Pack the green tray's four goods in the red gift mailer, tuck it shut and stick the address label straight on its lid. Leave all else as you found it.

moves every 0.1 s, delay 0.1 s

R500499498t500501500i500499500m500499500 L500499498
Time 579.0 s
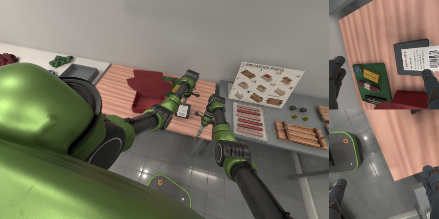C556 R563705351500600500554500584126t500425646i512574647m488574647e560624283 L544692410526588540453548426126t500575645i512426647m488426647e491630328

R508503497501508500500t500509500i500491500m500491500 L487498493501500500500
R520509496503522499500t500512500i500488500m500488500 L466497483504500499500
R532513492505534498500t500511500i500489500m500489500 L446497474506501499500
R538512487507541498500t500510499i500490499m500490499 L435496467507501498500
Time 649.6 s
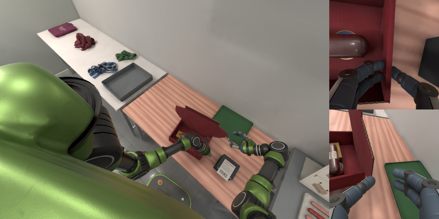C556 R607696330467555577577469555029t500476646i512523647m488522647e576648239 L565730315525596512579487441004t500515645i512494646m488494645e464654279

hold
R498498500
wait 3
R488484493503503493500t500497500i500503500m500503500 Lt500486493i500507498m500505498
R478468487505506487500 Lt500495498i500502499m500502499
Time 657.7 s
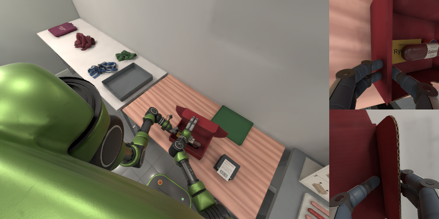C556 R546683354555479581488402483024t500481645i512522646m488522646e545653229 L513730353547588491569457441007t500514645i512490646m488490647e460653290

Ri500499501m500499501
Ri500496501
Rt500499500
Ri500498500m500498500
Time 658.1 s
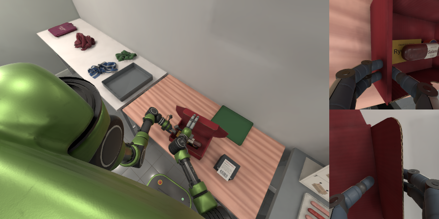C556 R546680354556488582494401490036t500474646i512527647m488527647e546653227 L513730353547588491569458441007t500514645i512490646m488490647e460653290

hold
R497495488499500501500 Lt500492497i500507497m500506497
R491487469497499503500 Lt500501500i500501500m500501500
R494488454494498508500 Lt500501500i500498500m500499500
R506496451493496513500 Lt500502500i500497500m500497500
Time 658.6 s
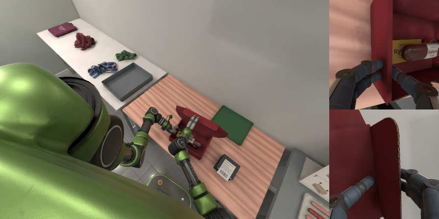C556 R545678349556491583495400492035t500473646i512526647m488526647e548654220 L513730353547588491569457441009t500516646i512490646m488489647e460653290

R521509457492494518500 L500491499t500503500i500496500m500496500
R531518465492493521500 L498477500t500507500i500490500m500489500
R536523471492493522500 L497468505503502499500t500511500i500487500m500487500
R540524475492494522500 L496469511508505497500t500507500
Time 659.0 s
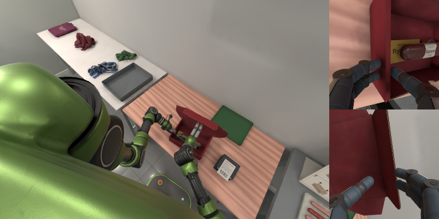C556 R551681336550509586515401502035t500473646i512526647m488526647e554654205 L513726353547588491569457441021t500521646i512483646m488482647e460653289

R543524478493494522500 L496476517513509495500
R547521479493494523500 L495483521517511493500m500498500
R550518481494494523500 L495486524519513493500
R553513481495494524500 L495488525521513492500
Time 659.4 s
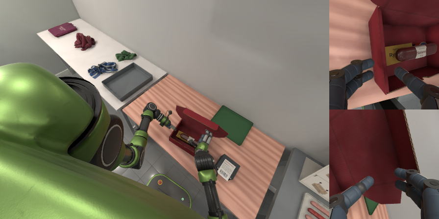C556 R565690329539529587539409512035t500473646i512526647m488526647e549652196 L511718359551586499561463430035t500527646i512475646m488475647e460653291

R555509483497494524500 L495489525521514492500
R556505484498494524500 L495489524521514492500
R555503486499494524500 L495488524521514493500
R554501489500493524500 L495488524521513493500
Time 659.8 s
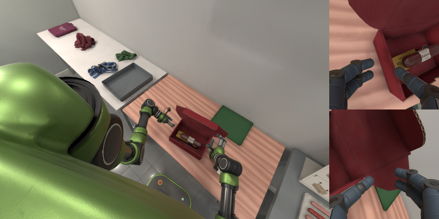C556 R582694324524541588560423520035t500473646i512526647m488526647e543653202 L510715368559580510546477414035t500527646i512474646m488475647e460652295

R550503494500493524500 L495488524520513493500
R547505500500492523500 L496488524520513492500
R541511508500492523500 L497488523520514493500
R535518518499492523500 L498487523521514492500
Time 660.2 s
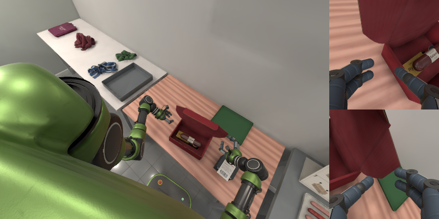C556 R598695322505545589577441526035t500473646i512526647m488526647e551654216 L509711376568571518531494405035t500527646i512474646m488475647e459651300

R525519520498493519500 L498488522521514493500
R514513515498496512500 L500487522521514493500
L502487520520514493500
L503486520520514493500
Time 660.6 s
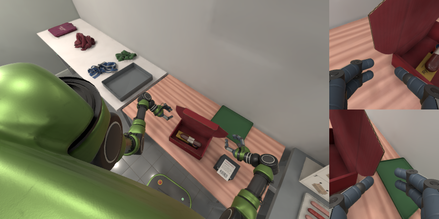C556 R605701328489546588585458532035t500473646i512526647m488526647e563653227 L508707383576561522516515402035t500527646i512474646m488475647e458649305

L505486519520514492500
R499499498500500500500 L507486519521514492500
L508489516517511494500
L506492510511507496500
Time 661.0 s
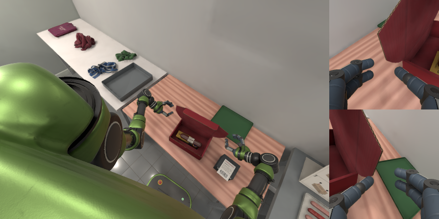C556 R605701328489546588585458532035t500473646i512526647m488526647e564653227 L510703389584550521504533406035t500527646i512474646m488475647e459647310

L503496504
hold
hold
hold
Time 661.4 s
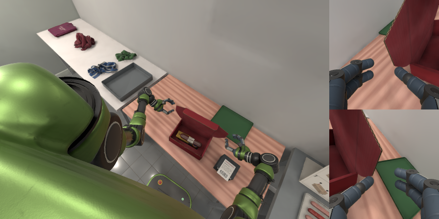C556 R605701328489546588585459532035t500473646i512526647m488526647e563653227 L512701392587545521500542409035t500527646i512474646m488475647e459646312

hold
hold
L500499499
hold
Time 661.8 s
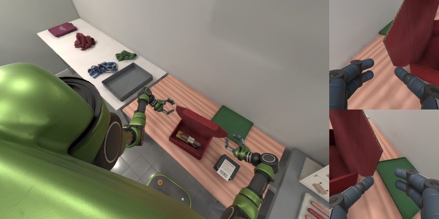C556 R605701328489546588585459532035t500473646i512526647m488526647e563653227 L512701392587545521500542409035t500527646i512474646m488475647e459646312

hold
hold
R489499506499498501500t500505500i500495500m500494500 L510499491499503502500t500494500i500504500m500505500
R478499514497495502500 L522499485497506503500
R469498521496493503500t500505500i500495500m500494500 L532499479495509504500t500494500i500504500m500505500
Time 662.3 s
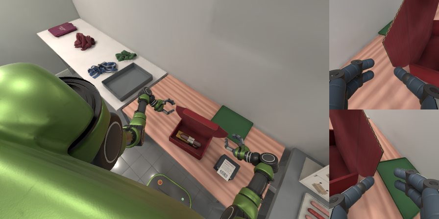C556 R603701330487547587585460534028t500477646i512523647m488522647e564653228 L514701390586547518497541409028t500523646i512477646m488478647e460647312

R467499521496492503500t500505500i500495500m500494500 L533499479495509503500t500494500i500504500m500505500
R476499515497494503500t500505500i500495500m500494500 L524499484496507502500t500494500i500504500m500505500
R486499508t500505500i500495500m500494500 L513499490498504501500t500494500i500504500m500505500
Rt500505500i500495500m500494500 Lt500494500i500504500m500505500
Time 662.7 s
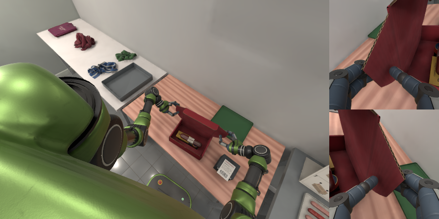C556 R594701335479550584583464542017t500483646i512517647m488515647e564652231 L523701384586550509488536408016t500516646i512481646m488483647e463646312

Rt500505500i500495500m500494500 Lt500494500i500504500m500505500
Rt500505500i500495500m500494500 Lt500494500i500504500m500505500
R500499499500501500500t500505500i500495500m500494500 L500499498500499500500t500494500i500504500m500505500
R498499498499507500500t500505500i500495500m500497500 L500499497499492501500t500495500i500504500m500505500
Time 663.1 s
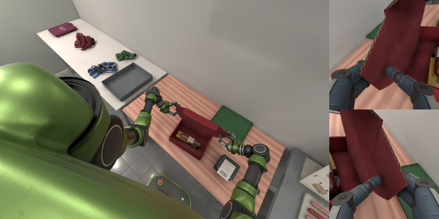C556 R594701336479550584583464542005t500488646i512512647m488509647e564652231 L523701384586550508488536408005t500509646i512486646m488488647e463646313

R496499497498513501500t500501500i500495500m500499499 L499499494499485501500t500500499i500504500m500501499
R493500495499519501500t500502499i500499499m500496498 L498499491499478501500i500502500m500501499
R491499493499523501500t500508497i500495498m500491497 L497499488499475500500t500492496i500504498m500507497
R490499493500525500500t500514494i500491496m500487495 L497499487500474500500t500485494i500507497m500512496
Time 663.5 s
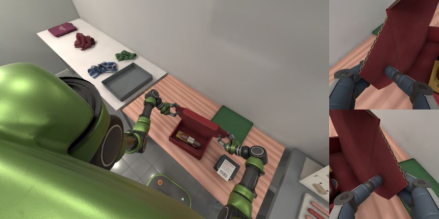C556 R592701335494551586590465527003t500489646i512509646m488509647e558653225 L522701382582552524506535406003t500509645i512488646m488488647e461650301

R489499493501526500500t500518491i500488494m500483492 L498499486500474499500t500481491i500511495m500516493
R489499494501526500500 L499499487500474499500m500516493
R488499495501526500500t500516492i500489495m500483492 L500499487500474499500t500484492m500517493
R487498495500526502500 L501498486499474500500
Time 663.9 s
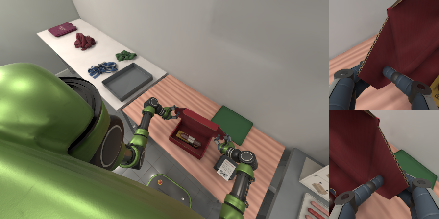C556 R590701333518551584594466501000t500491645i512508646m488509647e550654215 L522701379572552546532534412000t500506645i512489646m488488647e459654285

R486498496499525504500 L502498485497474500500
R485498496499525507500 L503498483494475499500
R483498497499523509500 L504498483491476497500
R483499499500521513500 L506498483487479495500
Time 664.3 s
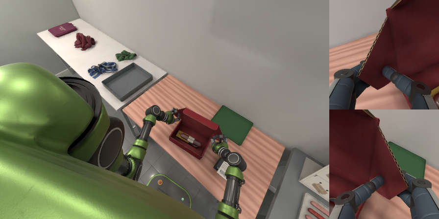C556 R586701332537554575592471475000t500492645i512508646m488509647e547654207 L522701375557555562556529423000t500505644i512489645m488488647e457654272

R482499501501518517500 L507499484484482493500
R483499503504515520500 L509499485483485490500
R484499504506513521500 L510499486483487487500
R485499505509512521500 L511499487484489484500
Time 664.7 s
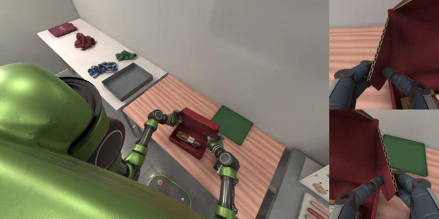C556 R581701333539560569590490457000t500492645i512507645m488507646e547654205 L525701371550561561572510431000t500505645i512490645m488490646e455654268

R486499506511511521500 L512499488485490481500
R486499507514509520500 L512500490487491479500
R487500507517507517500i500492497m500487494 L511502490489492478500
R486504500520504510500 L505505488497495479500
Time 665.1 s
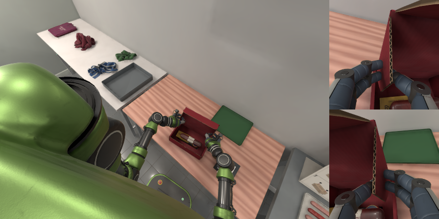C556 R577701335534560572585513449000t500491645i512506645m488506646e547654205 L528701368556560558578487439000t500506645i512491645m488491646e454654267

R486509492522502502500 L498510484506498480500
R486514485522500494500 L491514481514500481500m500513495
R486517481523499490500 L488518479518501482500
R486520481523499487500 L487521479520501483500i500507498m500513495
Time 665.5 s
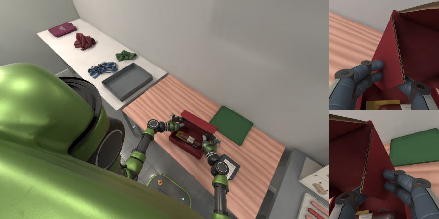C556 R572704332535540585584527452000t500490646i512506645m488506646e546653200 L527704363566540564575473439000t500507646i512491644m488491646e453653262

R488522482523499486500 L489523480521502484500
R489523484523499486500 L490524482522501484500
R491524486523499486500t500513493i500495498m500490496 L491525485522501484500
R492523488522500486500t500505498i500498500m500497499 L492524487521501485500
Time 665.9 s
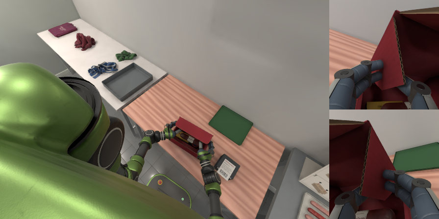C556 R569711327539512591588525459000t500490646i512506644m488506646e548654204 L524711358571512570570475433000t500507646i512491644m488491646e455654266

R493522490521500486500t500499500i500501500m500501500 L494523489519501486500
R495516492516500489500t500498500i500502500m500502500 L496517491515501490500
Rt500497500i500504501m500503500
Rt500496500i500505501m500504500
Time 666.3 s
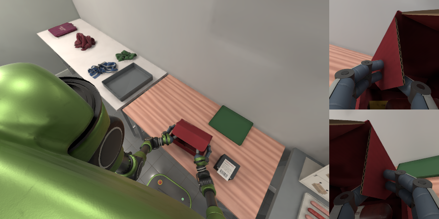C556 R567717324539490592591521464004t500488646i512509645m488509646e551654219 L522716355571490570567479429000t500507646i512492644m488491646e459654281

Rt500494499i500509501m500508500
Ri500510501m500508500
Ri500510501m500507500 Lt500482491i500505499
Rt500499500i500504501
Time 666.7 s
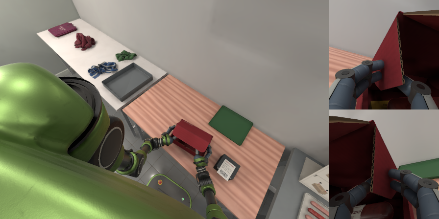C556 R567716324539489592591521464018t500482645i512517646m488518646e551654220 L522716355571490570567480428000t500507646i512492644m488491646e459654282

Ri500499500
Ri500497500m500499500
Rm500498500
R502499498i500498500m500497500 L499499499
R506499495i500498500m500496500 L496499501
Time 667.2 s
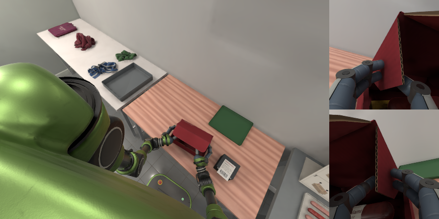C556 R567716324539489592591521464021t500482645i512519646m488521647e551654220 L522716355571490569567480428000t500507646i512492645m488491646e459654282

R510499494499500500500t500491500i500507500m500505500 L494499502
R511498495496499499500t500484500i500515500m500516500 L494499503
R510496497492497498500m500518499 L495499502
R505493498487495497500m500511499 Lt500482490i500503499
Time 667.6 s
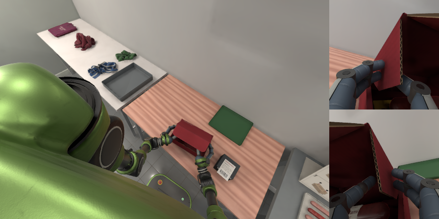C556 R569716323538490592591520464033t500474645i512524647m488525647e551654218 L521716355571490569567480428000t500507646i512493645m488490646e459654282

R501491496482493495500m500502500
R496490490479492493500
R493491483478492492500m500498500
R490491476478492491500m500498500
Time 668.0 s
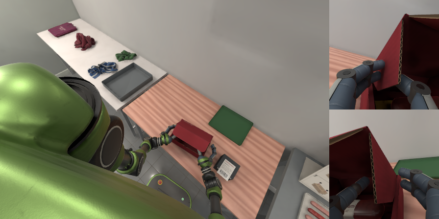C556 R569714321530507595595508469050t500466645i512533646m488534646e545653202 L520716356572490569567480428000t500507646i512493645m488490646e459654283

R488490472479492491500
R487489469479492490500
R486488469479491489500
R486486470480491489500
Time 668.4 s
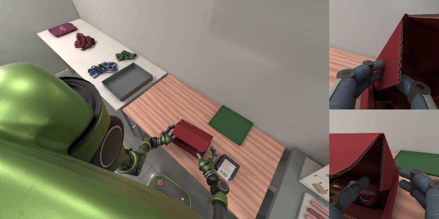C556 R565712313524527593597492478050t500466645i512533646m488533646e538650189 L520716356571490569567480428000t500507646i512493645m488490646e459654283

R487484472480490488500
R488481474481490488500
R489479478481490487500
R490476483481490487500 Lt500481489i500502499
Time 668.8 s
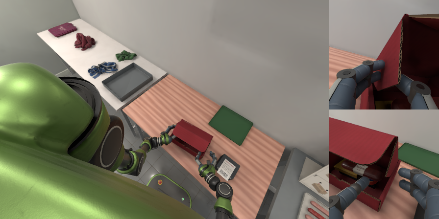C556 R561707304518544588597476492050t500466645i512533646m488533646e534646180 L520716356571490569567480428000t500507646i512493645m488490646e459654283

R492474489481490487500
R493472495482489486500
R494472501483489485500
R494471507484489485500
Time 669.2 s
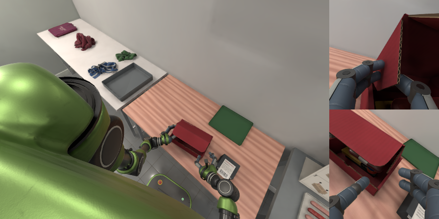C556 R558699301516559579592462510050t500466645i512533646m488533646e538646178 L520716356571490569567480428000t500506646i512492645m488489646e459654283

R493472512484489484500
R492472518485489484500
R491474523486488483500
R489477528487488483500
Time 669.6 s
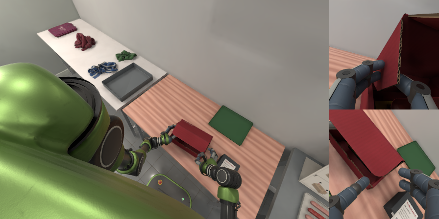C556 R556690304518569570581450529050t500466645i512533646m488533646e546650188 L520716356571490569567480428000t500506646i512492645m488489646e459654283

R485482532488488482500
R481488534489488481500
R477494536490488481500
R472501536491488480500
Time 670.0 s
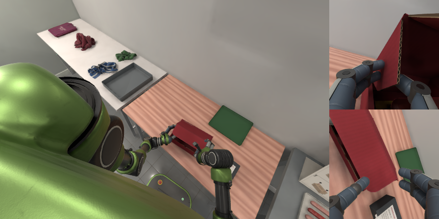C556 R552685313523574564567441545050t500466645i512533646m488533646e550653201 L520716356571490569567480428000t500506646i512492645m488489646e459654283

R472505531493490483500
R479505520495493488500
hold
hold
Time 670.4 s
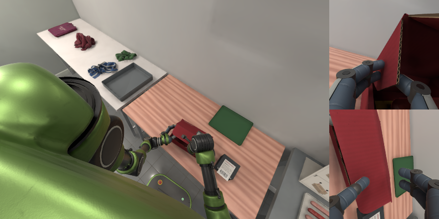C556 R544686323531574560548434557050t500466645i512533646m488533646e550654218 L520716356571490569567480428000t500506646i512492645m488489646e459654282

hold
hold
hold
R499502501501501501500 L499500500t500484491i500502499m500513495
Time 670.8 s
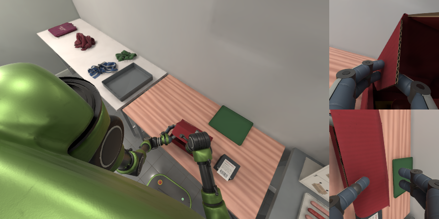C556 R543686324531574560547433558050t500466645i512533646m488533646e550654219 L520716356571490569567480428000t500506645i512492645m488489646e459654283

R497505502502501503500 L498500500t500493497i500501500m500506499
R496507504502502504500 L498500501t500501500i500499500m500499500
R496508504502502504500 L497499499t500502500i500498500m500498500
R497507504502503504500 L491499492498501505500t500502500i500496500m500497500
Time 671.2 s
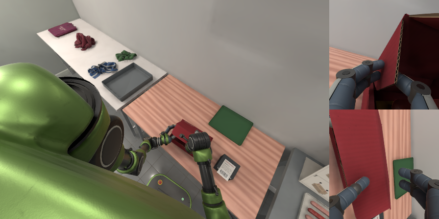C556 R543688325530574560549434557050t500466645i512533646m488533646e550654218 L520717356571490569567480428000t500507646i512492645m488488647e459654283

R497507504502503504500 L484499483496501511500t500503499i500495500m500497500
R498505502 L476499475495501517500t500513499i500489501m500490500
L473499471494501519500t500514499i500489501m500491500
L469502474492501520500t500511500i500492501m500494500
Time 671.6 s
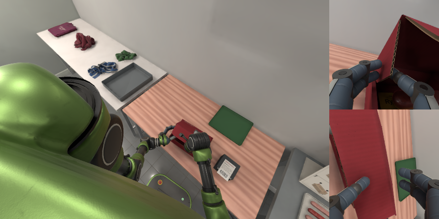C556 R542690326528574561554435554049t500467645i512533646m488533646e550654218 L514717351573501568568485428016t500516645i512484645m488481647e457654266

L467504482490500520500
L468505499488498519500
Rt500499501 L472503516487496519500t500504500i500495501m500496500
L482499533486495517500t500512500i500487501m500488500
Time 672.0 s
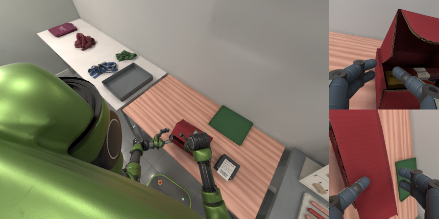C556 R542690327528574561554435554049t500466645i512533646m488533646e550654219 L504719347570525567570492429028t500524645i512479646m488478647e460652255

L491494543486495516500t500520500i500479500m500480500
Rt500499500 L502490550486495516500i500483500
L511488554486495516500
L520487557486495517500
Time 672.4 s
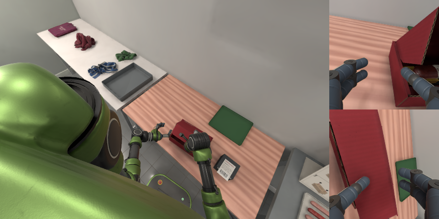C556 R542690327528574561554435554050t500466646i512533646m488533646e550654219 L501718360560547564575495434065t500542646i512460647m488460647e458653261

L527488558486494518500
L534490553486494518500
L539494545486493519500
L543499533486493519500
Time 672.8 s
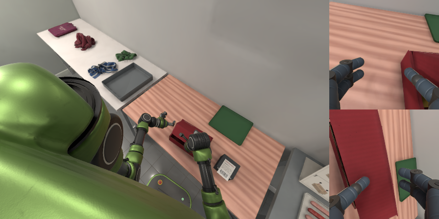C556 R542690327528574561554435554050t500466646i512533646m488533646e550654219 L510715378545568558579500439069t500544645i512458647m488457647e458654277

Rt500499500 L546504522486493520500
L549509508487494520500
L552513496488494520500
L555517483489494520500
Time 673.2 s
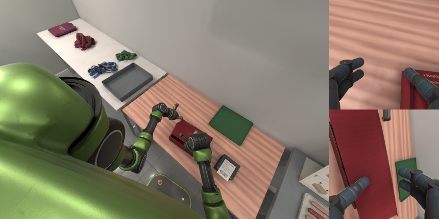C556 R542690326528574561554435554050t500466646i512533646m488533646e550654218 L524718385524584549583510444069t500544645i512458647m488457647e465653290

L554519476490494519500
L540520477493496514500
L522520484495497508500
L507514491498499503500
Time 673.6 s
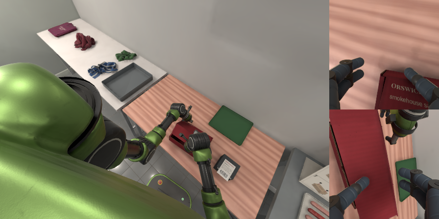C556 R542690326528574561554435554050t500466646i512533646m488533646e549654218 L539724379503591541583521448069t500544645i512458647m488457647e473650297

L501508496
hold
hold
hold
